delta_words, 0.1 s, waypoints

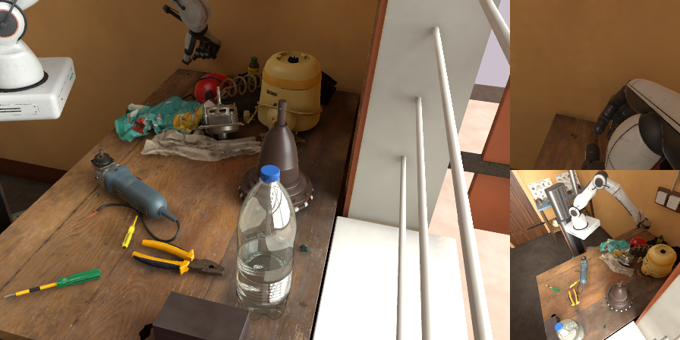R -220 680 1715, -32 94 14, 44 2 90, 6, tips 25 47 155, 25 86 157, 9 62 105, -14 57 94, -30 56 85. Base. Camera 1511, 2 56 83, 100 -3 0

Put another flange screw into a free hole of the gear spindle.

R right 1 down 25 near 1 cw 1 open 1t501499500i500500500m500500500r500500499l500500500 B500500500
